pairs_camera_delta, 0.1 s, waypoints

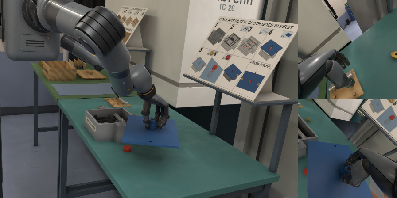R 14 91 1179, -9 96 28, 74 -12 66, 27, tips 17 22 124, 25 67 125, 6 65 125, -14 59 121. L -145 -47 1791, -5 96 29, -89 9 -45, 44, tips 16 -17 124, 26 -77 125, 6 -77 125, -15 -77 121. Base. Camera 1366, 10 -96 -28

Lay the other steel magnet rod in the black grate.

R: position x=+0 y=-1 z=+0 rotation rx=+0.2 ry=-0.3 rz=-0.1 grip=-15 thumb thumb_x=+4 thumb_y=+32 thumb_z=-10 index index_x=-2 index_y=-24 index_z=-9 middle middle_x=+0 middle_y=-10 middle_z=-4 ring ring_x=+0 ring_y=+1 ring_z=+0 | L: position x=-6 y=-2 z=+73 rotation rx=-0.7 ry=-0.7 rz=+1.3 grip=-1 thumb thumb_x=+0 thumb_y=+0 thumb_z=+0 index index_x=+0 index_y=+0 index_z=+0 middle middle_x=+0 middle_y=+1 middle_z=+1 ring ring_x=+0 ring_y=+0 ring_z=+0 | base forward=+0 left=+0 turn_left=+0.0
